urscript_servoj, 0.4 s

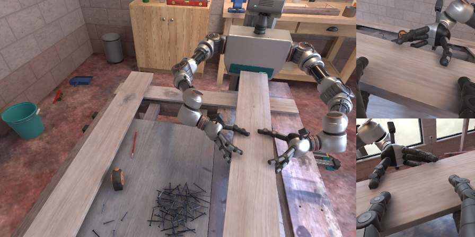R joints 84 21 -66 51 137 -57 30, 802 -40 139, 20 96 -22, 97 -22 -10, 126, tips 0 -51 152, 23 61 151, 0 103 128, -23 62 150. L joints 82 22 -63 52 135 -58 29, 801 56 135, 20 -96 -21, -97 -22 9, 126, tips 0 78 143, 23 -79 143, 0 -104 127, -23 -77 144. Torso joints 444. Base. Camera 1401 -131 765, -72 -19 -67, -26 97 0
servoj([1.4587, 0.3635, -1.1471, 0.8962, 2.3838, -0.9938, 0.5292]) # right
rq_move(0) # right
set_thumb([0.000, -0.051, 0.152]) # right
set_index([0.023, 0.061, 0.151]) # right
set_middle([0.000, 0.103, 0.128]) # right
set_ring([-0.023, 0.062, 0.150]) # right
servoj([1.4327, 0.3848, -1.1044, 0.9070, 2.3627, -1.0169, 0.5138]) # left
rq_move(0) # left
set_thumb([0.000, 0.078, 0.143]) # left
set_index([0.023, -0.079, 0.143]) # left
set_middle([0.000, -0.104, 0.127]) # left
set_ring([-0.023, -0.077, 0.144]) # left
set_torso([0.444])
set_base([0.000, 0.000, 0.0000])

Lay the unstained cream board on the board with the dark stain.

servoj([1.4708, 0.3179, -1.1150, 0.8321, 2.3852, -1.0848, 0.4507]) # right
rq_move(7) # right
set_thumb([0.000, -0.054, 0.152]) # right
set_index([0.023, 0.063, 0.150]) # right
set_middle([0.000, 0.081, 0.141]) # right
set_ring([-0.023, 0.063, 0.150]) # right
servoj([1.4480, 0.3384, -1.0752, 0.8471, 2.3617, -1.1009, 0.4305]) # left
set_thumb([0.000, 0.076, 0.143]) # left
set_index([0.023, -0.078, 0.143]) # left
set_middle([0.000, -0.087, 0.138]) # left
set_ring([-0.023, -0.079, 0.143]) # left
set_base([0.007, -0.089, 0.0102])
